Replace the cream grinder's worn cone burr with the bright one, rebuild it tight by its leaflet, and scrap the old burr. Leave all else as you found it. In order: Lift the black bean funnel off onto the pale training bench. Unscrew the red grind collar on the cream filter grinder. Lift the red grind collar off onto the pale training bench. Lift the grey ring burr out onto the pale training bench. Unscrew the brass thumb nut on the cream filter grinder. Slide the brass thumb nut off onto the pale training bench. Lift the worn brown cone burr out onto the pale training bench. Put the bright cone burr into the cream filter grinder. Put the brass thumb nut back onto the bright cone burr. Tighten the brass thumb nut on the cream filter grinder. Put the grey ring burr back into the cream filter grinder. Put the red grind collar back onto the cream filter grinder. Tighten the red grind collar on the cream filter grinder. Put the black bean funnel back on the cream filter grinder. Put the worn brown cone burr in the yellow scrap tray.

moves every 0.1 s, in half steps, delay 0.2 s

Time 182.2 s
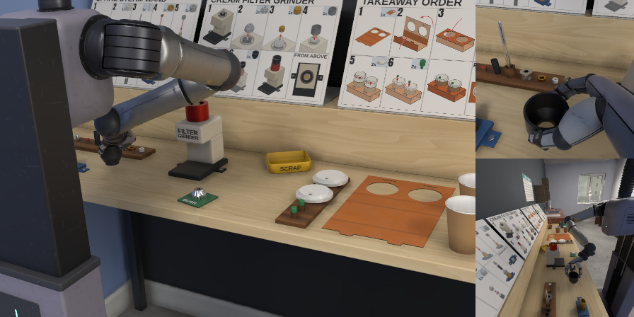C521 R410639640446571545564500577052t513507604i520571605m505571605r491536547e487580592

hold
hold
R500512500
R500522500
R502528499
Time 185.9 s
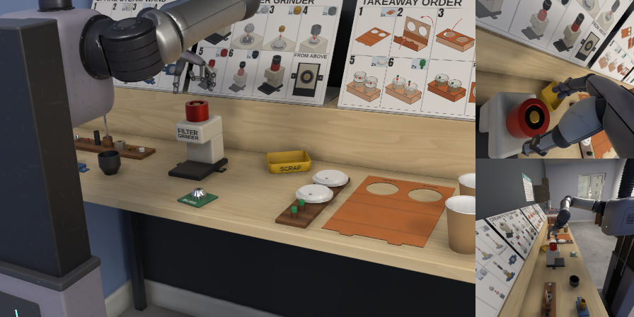C521 R468601643499600501596501527076t513495604i520584605m505584605r491533555e499540586

hold
hold
R498508501500508500500t500501500i500499500
R497518499500516500500t500509502i500496501m500496500e486498513
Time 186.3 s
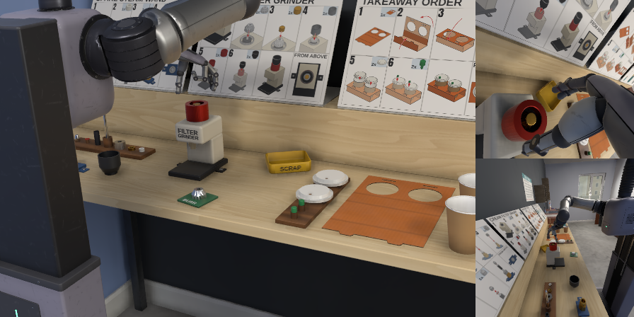C521 R469601643500600500597500526076t513495604i520584605m505584605r491533555e499540585

R497532499500526500500t500502500i500498500m500498500e477498521
R497540499500534500500t500512501i500495501m500494500r500501499e474504525
R497544499499538498500t500497499i500500499m500501500r500500501e469506529
R497544499499540498500m500501500e470504526
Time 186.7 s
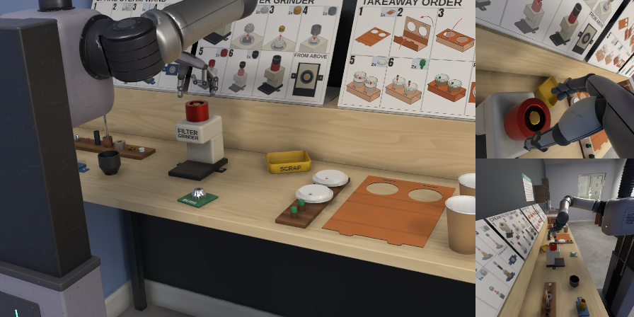C521 R469604643500600500598500518069t513500605i520581606m505581605r491533555e498540587

R499538498500534500500e475504522
R499530498500532500500t500498500m500499500
R499518498500542500500t500505501i500497501m500497500r500500499e472500521
R499508498500560500500t500501500i500499500m500500499e465496524
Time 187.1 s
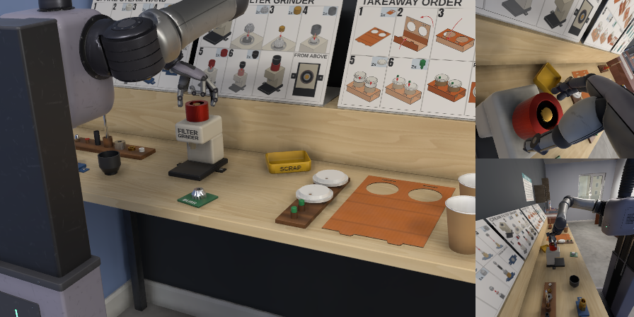C521 R469611643500600500600500498071t513498605i520581605m505581605r491533556e493541591

R498502501502590499500t500507501i500495501m500497500e453498532
R498500501502620499500t500514500i500493500m500494500r500500498
R496498502500640500500t500498499i500501500m500501500r500500501
R497498499500650500500m500503500
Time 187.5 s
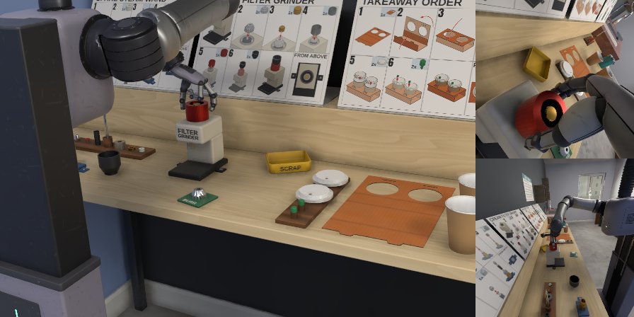C521 R469613643500600500593500464064t513502605i520578606m505579605r491533555e489541594

R499498498500654500500t501491499m500504500
R499498498500654500500t500496499
R499498498498656501500t500499500
R499498498498656501500
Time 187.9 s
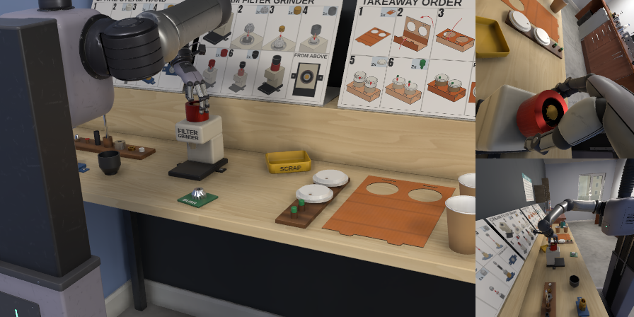C521 R469613643500600501530501405069t513498604i520579606m505580605r491533556e484548599

R499498498498656501500
R499498498498656501500
R499498498498656501500
R499498498498656501500
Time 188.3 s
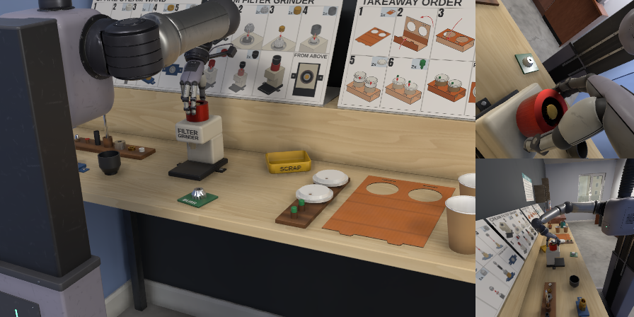C521 R469613643500600501449501414069t513498604i520580606m505580605r491533556e491552594

R497496499500656500500e595492403
R497496499501652502500t500504500i500497500m500496500
R497494497501634502500t500505500i500496500m500495500
R497494497502606504500i500496500m500495500
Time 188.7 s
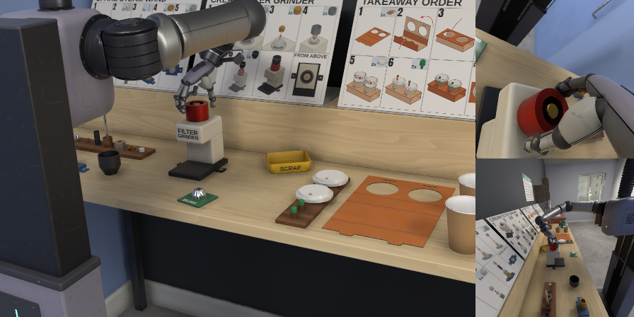C521 R469613643501600500402501479068t513499605i520579606m505579605r491533556e505550581

R495496498502568504500t500504500i500496500m500495500
R496498500501536502500t500505500i500496500m500495500
Ri500496500m500495500
Rt500499500i500501500m500501500
